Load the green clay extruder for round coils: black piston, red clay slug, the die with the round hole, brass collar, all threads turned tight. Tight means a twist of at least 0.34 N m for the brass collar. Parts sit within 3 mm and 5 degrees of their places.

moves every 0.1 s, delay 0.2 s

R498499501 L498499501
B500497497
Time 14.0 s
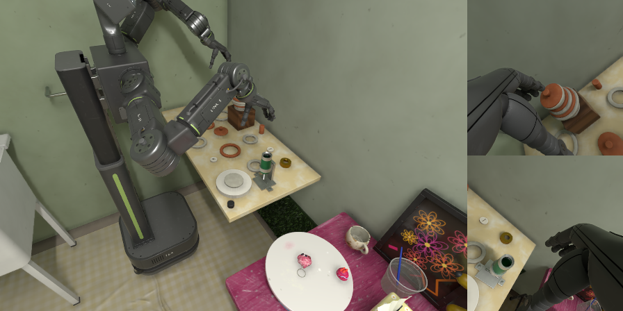C541 R522608423500600500587500549080t513490603i518589604m503590605r489590602l476588586e453596364 L487600531500600500413500451081t513510603i518411604m503410605r489410602l476412586e411538569

B501490488
L499500499 B502480476
R501501496 B503470464
L502500494 B503461455
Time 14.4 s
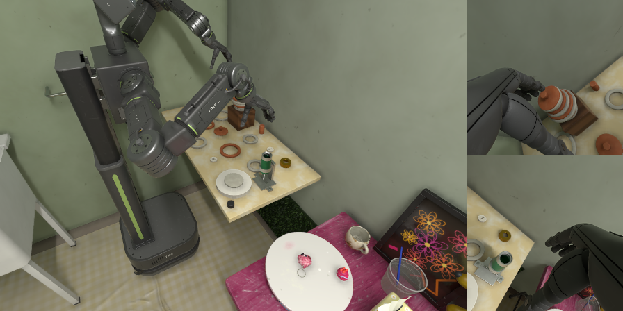C541 R521607416500600499589500546080t513490603i518589604m503590605r489590602l476588586e452596359 L491600525500600499411500454081t513510603i518411604m503410605r489410602l476412586e417538565

B503454446
B503448439
B503444434
B503442433
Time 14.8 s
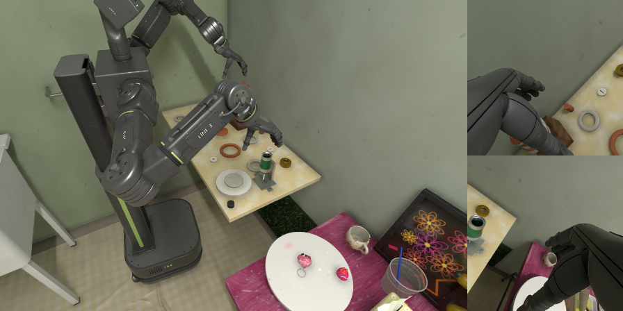C541 R522608378500600500595500531080t513490603i518589604m503590605r489590602l476588586e443597333 L509600490500600500405500469081t513510603i518411604m503410605r489410602l476412586e441538542

B503443433
B502445434
B502448438
B503453445
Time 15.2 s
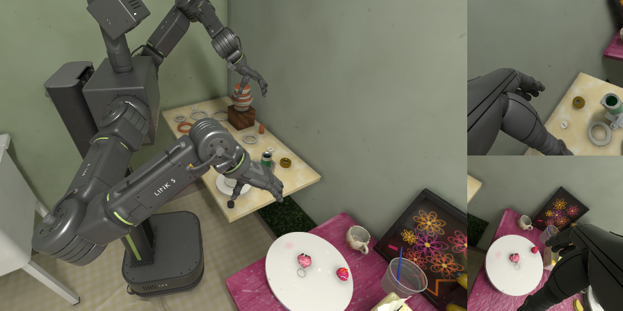C541 R512608330500600500599500511080t513490603i518589604m503590605r489590602l476588586e426597303 L522600443500600500401500488081t513510603i518411604m503410605r489410602l476412586e466538508

B503461454
B502469463
B502478474
B501488486
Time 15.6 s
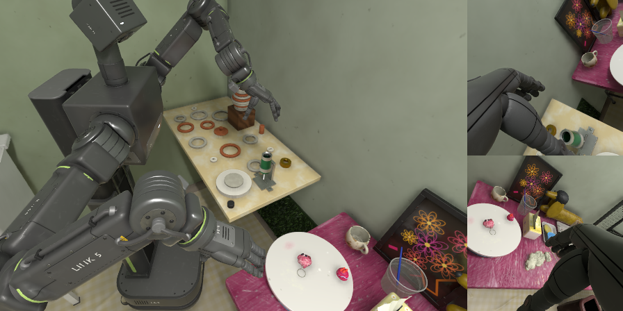C541 R499608298500600500600500497080t513490603i518589604m503590605r489590602l476588586e410596283 L525600408500600501400500503081t513510603i518411604m503410605r489410602l476412586e479538481

hold
hold
hold
hold
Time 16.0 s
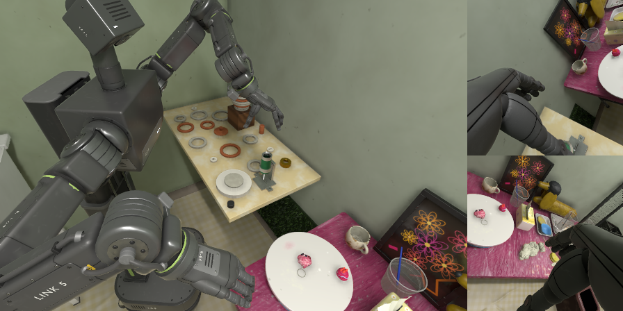C541 R496607294500600500600500495080t513490603i518589604m503590605r489590602l476588586e407596280 L525600403500600500400500505081t513510603i518411604m503410605r489410602l476412586e480538476

hold
hold
hold
hold
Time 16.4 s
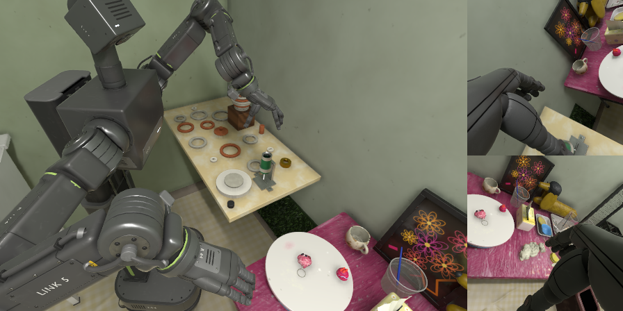C541 R496608293500600500600500495080t513490603i518589604m503590605r489590602l476588586e407596280 L525600402500600500400500505081t513510603i518411604m503410605r489410602l476412586e481538476

hold
hold
hold
L496509501500501500500t500498501i500502501m500503500r500503500l500502501
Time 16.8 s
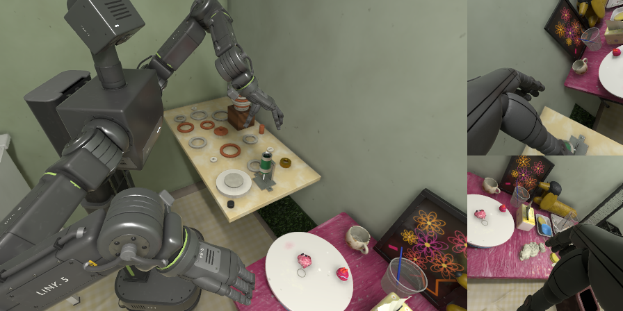C541 R496608293500600500600500495080t513490603i518589604m503590605r489590602l476588586e407596280 L525600403500600500400500505081t513510603i518411604m503410605r489410602l476412586e481538476

L493521501500502500500t500492501i500508501m500508500r500508500l500506503
L488539502500503500500t500489501i500512501m500512500r500512500l500508504
L485553502500505500500t500488500i500512500m500512500r500512500e513513493
L482564502500506500500t500488500i500511500m500512500r500512500l501506503
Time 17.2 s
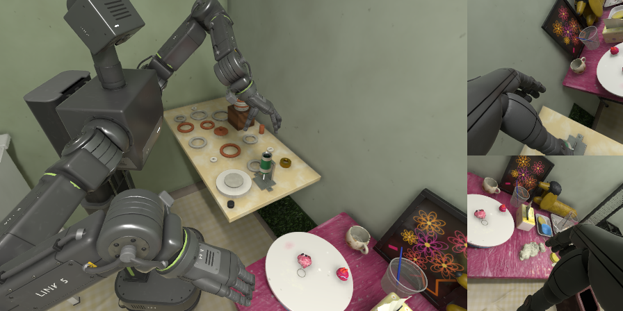C541 R496608293500600500600500495080t513490603i518589604m503590605r489590602l476588586e407596280 L523606402500600500400500507073t513504605i518419606m503418605r490417602l476417588e482540476

L480569502500508500500i500505500r500507500l501507502
L480571502499509500500t500487500i500507500m500504500r500507500l500509502
L479572502499511500500t500497500i500501500m500502500r500502500l500504501e525536486
L480573502499513500500t500495500i500502500m500502500r500503500l500504500e525542486
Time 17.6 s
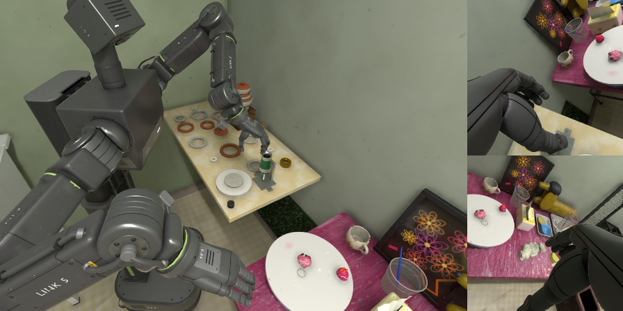C541 R496608293500600500600500495080t513490603i518589604m503590605r489590602l476588586e407596280 L518627403500600501401500514052t513493604i518428605m503429605r490428602l477425591e487545473

L480573502500515500500t501480496i500511499m500508499r500502500e527554492
L480572502500513500500t500501500i500502500m500502500l500501500e526565497
L480572503500511500500m500501500l500501500e522575500
L480570502499507500500i500496500e516576501
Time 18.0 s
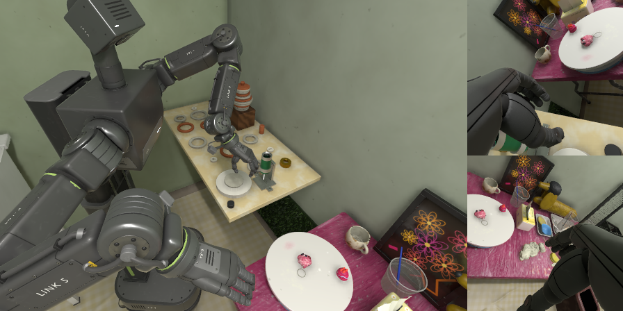C541 R496608293500600500600500495080t513490603i518589604m503590605r489590602l476588586e407596280 L510656403500600501405500532030t513478603i518437605m503434605r490432602l477430592e499566469

L481565502499504500500l500501500
Re500500500 L484553502e504559499
L488538501500501499500e500546501
L492522501e499530504
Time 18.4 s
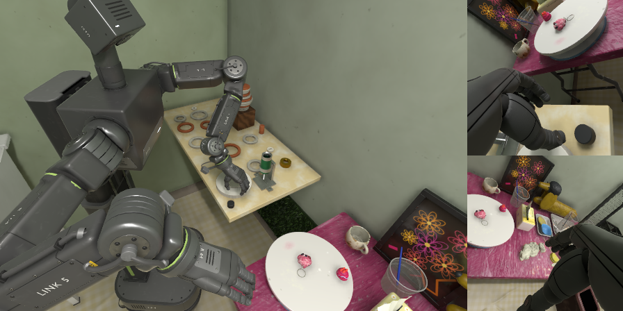C541 R496608293500600500600500495080t513490603i518589604m503590605r489590602l476588586e407597280 L504679403500600500407500538044t513489605i518433605m503433605r490432602l477431592e503590469

hold
hold
hold
hold
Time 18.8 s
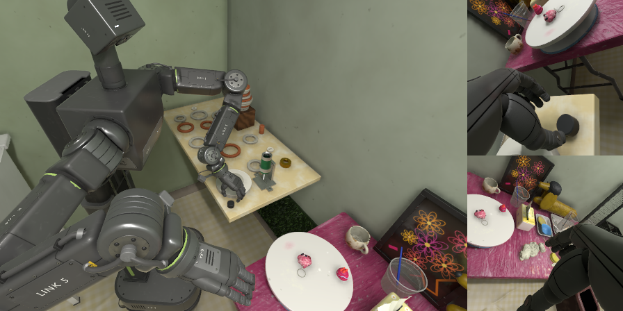C541 R496608293500600500600500495080t513490603i518589604m503590605r489590602l476588586e407597280 L502685403500600500408500538044t513489605i518433605m503433605r490432602l477431592e503598470

hold
hold
L499499502
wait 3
L499507501
L498515501
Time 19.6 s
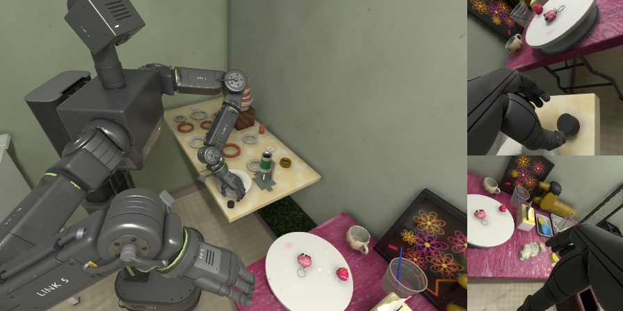C541 R496608293500600500600500495080t513490603i518589604m503590605r489590602l476588586e407597280 L502685403500600500408500538044t513489605i518433605m503433605r490432602l477431592e503598470

L498522500
L499524500
L499521501e496522503
L499516501e495522506
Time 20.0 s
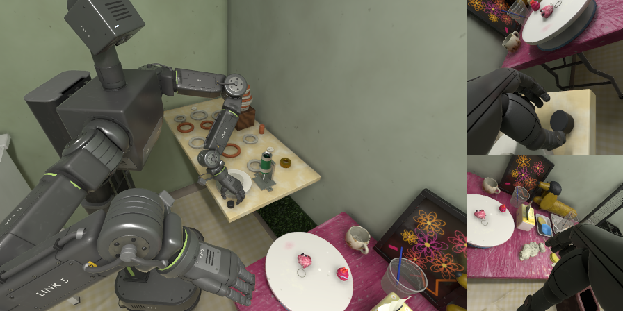C541 R496608293500600500600500495080t513490603i518589604m503590605r489590602l476588586e407597280 L502691403500600500408500538044t513489605i518433605m503433605r490432602l477431592e502603469

hold
hold
L499500501
hold
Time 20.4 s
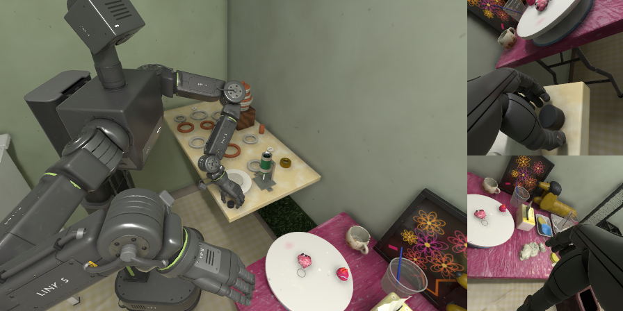C541 R496608293500600500600500495080t513490603i518589604m503590605r489590602l476588586e407596280 L502695403500600500408500538044t513489605i518433605m503433605r490432602l477431592e501608471

hold
Lt500494500i500505500m500505500r500506500l500505500
Lt500488500i500511500m500511500r500511500l500511500
Lt500488500i500512500m500512500r500512500l500511500
Lt500494500i500506500m500505500r500505500l500505500
Lt500495499r500504500l500504500
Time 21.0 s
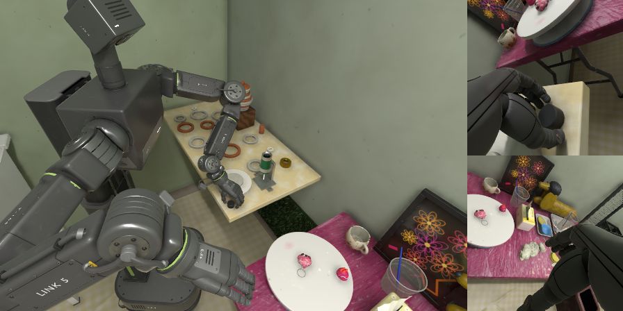C541 R496608293500600500600500495080t513490603i518589604m503590605r489590602l476588586e407597280 L502695403500600500408500538035t513485605i518437605m503437605r490437602l477435592e501609471

Lt501488497i500505499m500501499
Lt502482495i500508498m500503499
Lt501484495m500504498
L499495501t501484495i499512497m500507498r500503500l500503500
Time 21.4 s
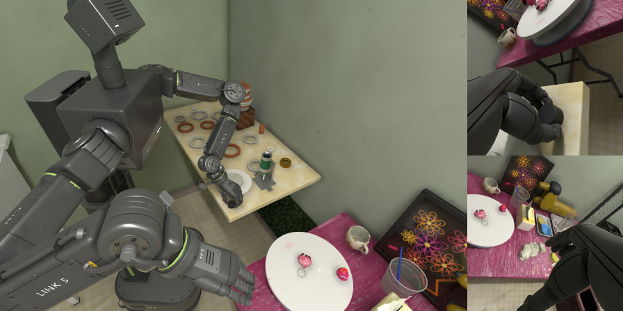C541 R496608293500600500600500495080t513490603i518589604m503590605r489590602l476588586e407596280 L502695403500600500408500538024t513478604i518441606m503441605r490445602l477443592e501609471

L500486501
L503472504
L509457510e504464517
L515446517500499500500e502453524
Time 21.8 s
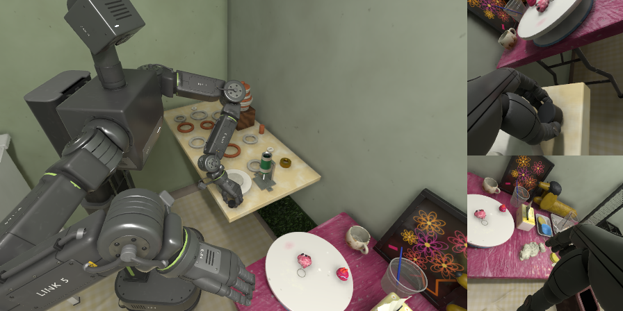C541 R496608293500600500600500495080t513490603i518589604m503590605r489590602l476588586e407597280 L502693403500600500408500538023t513477604i518441606m503442605r490447602l477446592e501606472

Re502500500 L520439521500498500500e498446530
L524438524500496501500e493445535
L528439527500494501500e488447535
L533443530500490500500e484453534
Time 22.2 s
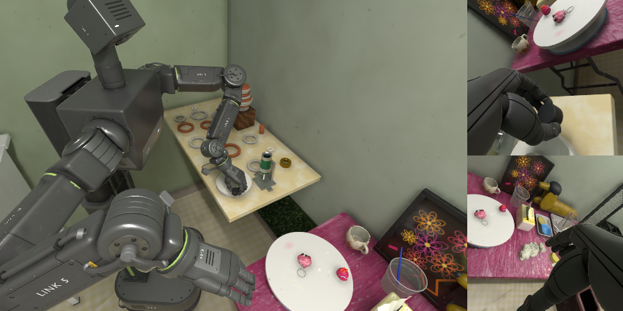C541 R496608293500600500600500495080t513490603i518589604m503590605r489590602l476588586e407597280 L507674408500600500407500537023t513478604i518442606m503442605r490448602l477446592e501589482

L537448532500485500500e482460532
L542455535500480500500e483471525
L546463537500475500500e485477522
L546477538500473500500e490488515
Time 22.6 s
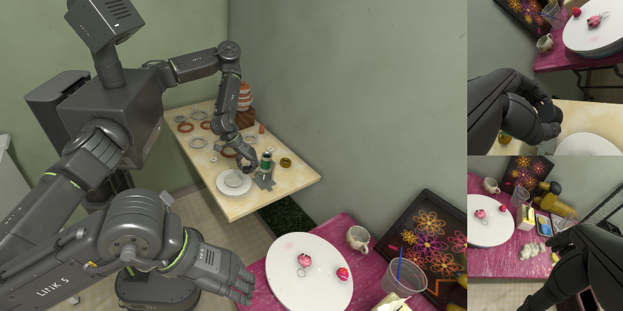C541 R496608293500600500600500495080t513490603i518589604m503590605r489590602l476588586e407597280 L517657418500600500404500527023t513478604i518442606m503442605r490448602l477446592e496576491

L543494536500474500500e496499507
L535507529501477499500
L524513521501482499500
L513512512501488499500
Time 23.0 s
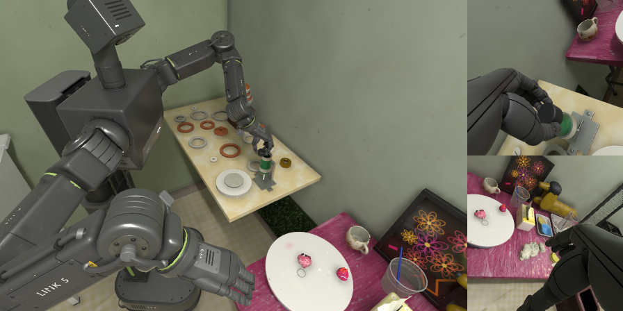C541 R496608293500600500600500495080t513490603i518589604m503590605r489590602l476588586e407597280 L534648432499600499400499493023t513478604i518442606m503442605r490448602l477446592e492572497

hold
hold
L499500502
hold
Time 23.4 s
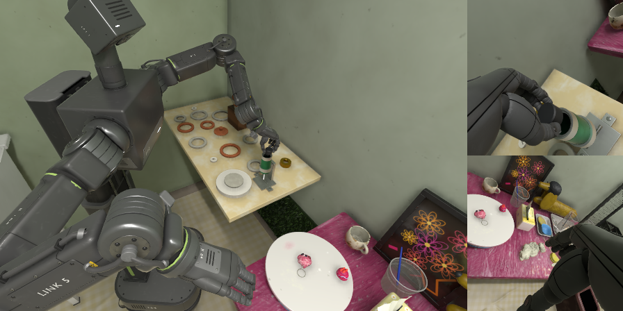C541 R496608293500600500600500495080t513490603i518589604m503590605r489590602l476588586e407597280 L539651436500600500402500480023t513478604i518442606m503442605r490448602l477446592e493574496

hold
L499501501
L498503501
L497504501
L496505501
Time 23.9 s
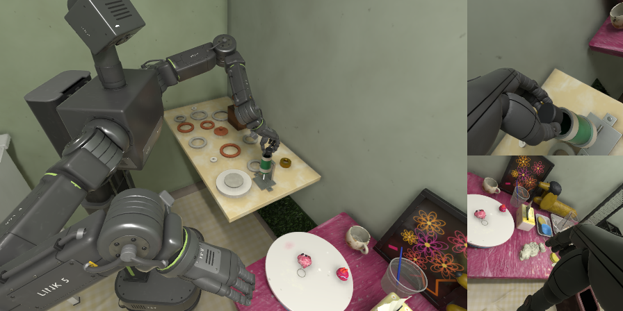C541 R496608293500600500600500495080t513490603i518589604m503590605r489590602l476588586e407597280 L539652436500600500402500479023t513478604i518442606m503442605r490448602l477446592e493574496

L496505501
L497505501
L498505501
L499506501
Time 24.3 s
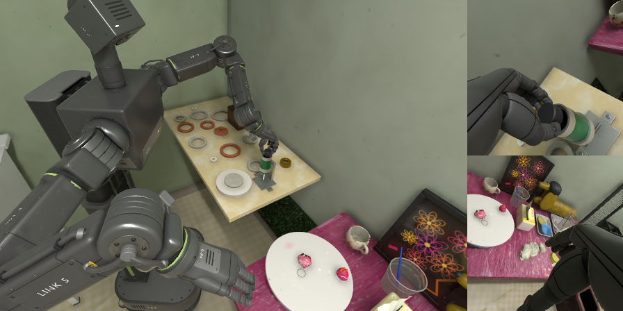C541 R496608293500600500600500495080t513490603i518589604m503590605r489590602l476588586e407597280 L538654436500600500402500479023t513478604i518442606m503442605r490448602l477446592e493575496

L499505501
hold
hold
hold
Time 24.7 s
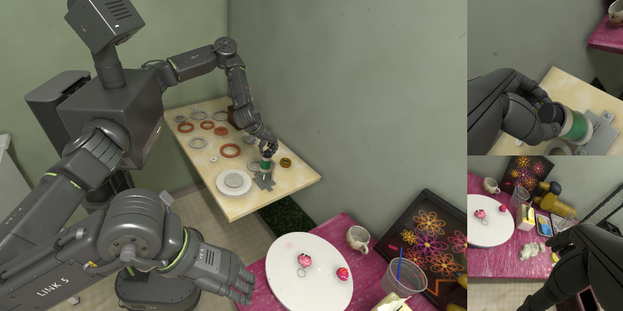C541 R496608293500600500600500495080t513490603i518589604m503590605r489590602l476588586e407597280 L538655436501600500402501480023t513478604i518442605m503442605r490448602l477446592e493576496

L499500501500500500500
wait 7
Lt501489498i500508498m501504499
Lt500497500i500502500m500501500
Lt500501500i500499500m500499500r500499500l500499500
Lt500501500i500498500m500498500r500498500l500498500
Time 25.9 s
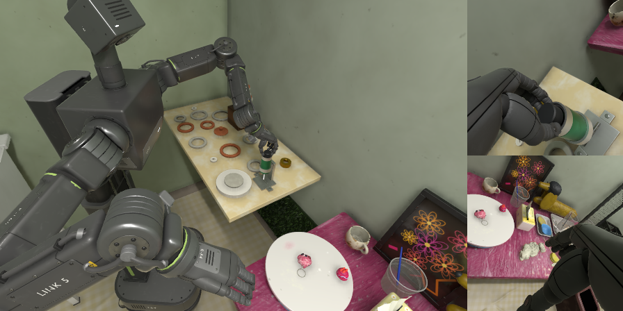C541 R496608293500600500600500495080t513490603i518589604m503590605r489590602l476588586e407597280 L538655436501600500402501479024t512479604i518442605m503442605r490448602l477446592e493576496

Lt500501500i500497500m500498500r500497500l500497500
Lt500502500i500497500m500497500r500497500l500497500
Lt500506500i500493500m500494500r500492500l500492500
Lt500507500i500491500m500492500r500489500l500488500
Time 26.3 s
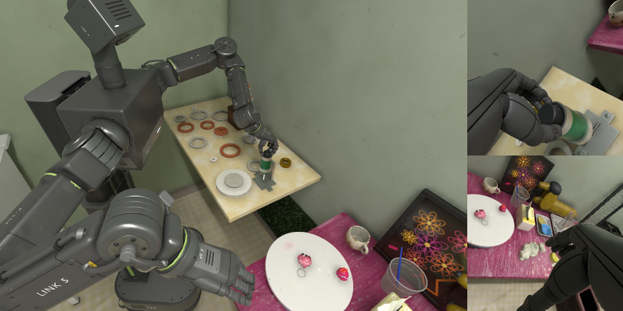C541 R496608293500600500600500495080t513490603i518589604m503590605r489590602l476588586e407597280 L538655436501600500402501480028t512481605i518440605m503440605r490445602l477444592e493576496

Li500494500m500492500r500489500
L499499501i500498500
Li500501500m500499500
Lm500501500
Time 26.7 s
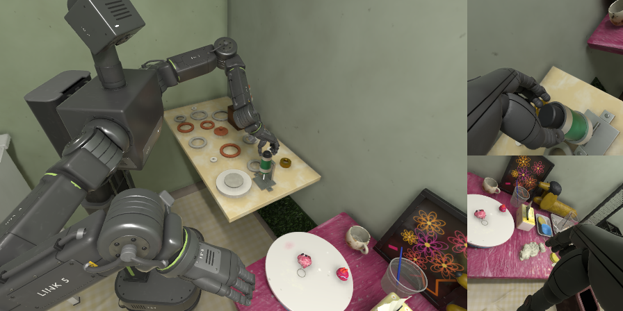C541 R496608293500600500600500495080t513490603i518589604m503590605r489590602l476588586e407597280 L538655436500600500402501480042t512487605i518432605m503432605r490434602l477433592e493576496

L499498501
L499491501
L501484502m500501500
L508482504
L515485506
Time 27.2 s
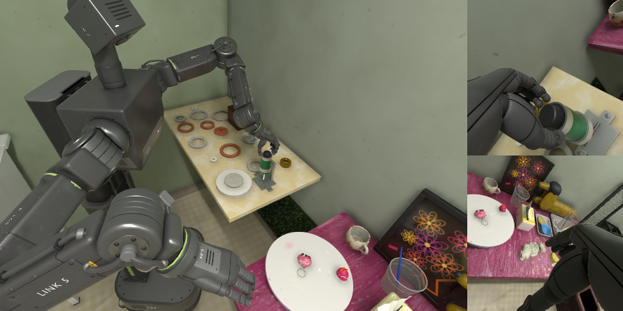C541 R496608293500600500600500495080t513490603i518589604m503590605r489590602l476588586e407597280 L538654436500600500402501479042t512488605i518433605m503433605r490433602l477432592e493576496

L520492507500500501500
L519499507
L513507505
L505513503e503506497
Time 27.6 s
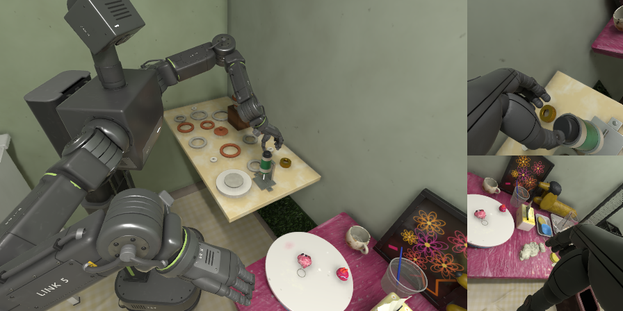C541 R496608293500600500600500495080t513490603i518589604m503590605r489590602l476588586e407597280 L542649438500600500402500479042t512488605i518433605m503433605r490433602l477432592e492574497

L501516502e504507495
L499517501
L498522502
L499526502t502501500
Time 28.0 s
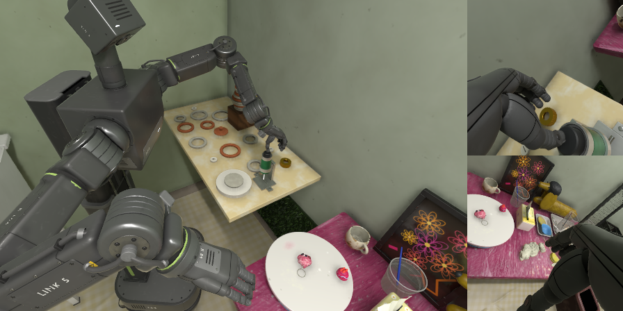C541 R496608293500600500600500495080t513490603i518589604m503590605r489590602l476588586e407597280 L546652439500600500402500479042t512488604i518433605m503433605r490433602l477432592e493575497

L500527502t503504501
L500523502t503505501
L498522502t504504502
L499522503t505505503
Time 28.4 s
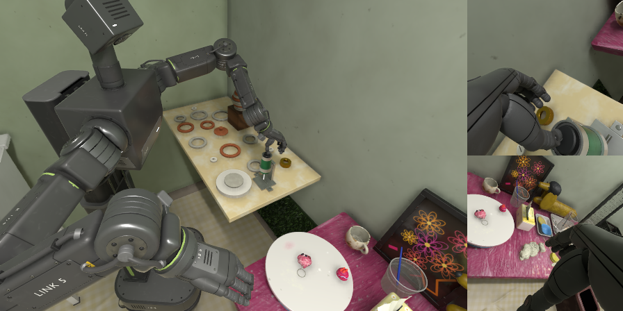C541 R496608293500600500600500495080t513490603i518589604m503590605r489590602l476588586e407597280 L546656439499600499402499480040t510486603i518433605m503433605r490433602l477432592e494578496

Lt505507503
L501522503501499498500t506508503
Lt506509503
Lt507510503
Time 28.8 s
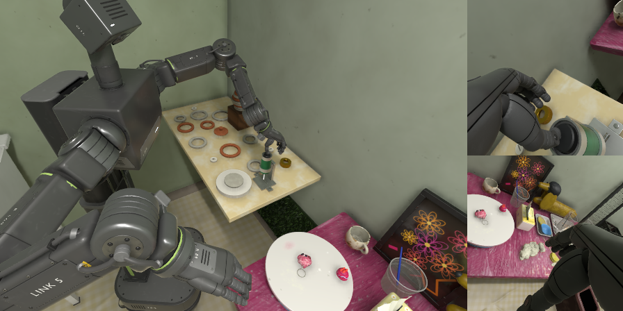C541 R495607293500600500600500495080t513490603i518589604m503590605r489590602l476588586e407597280 L545656439498600499402498480038t510484603i518433605m503433605r490433602l477432592e494578496

R504501501 L503502501500500500500t508511503
hold
L503503500t508512502
Lt507509501
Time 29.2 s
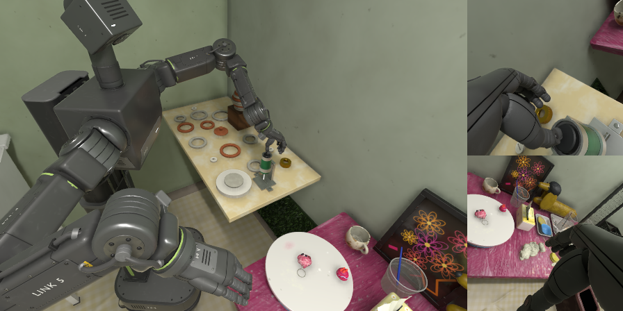C541 R496608293500600500600500495080t513490603i518589604m503590605r489590602l476588586e407597280 L547655439497600498402496480042t512488605i518433605m503433605r490433602l477432592e494578496

hold
Lt506504500
L498503501
L499502501t502501499
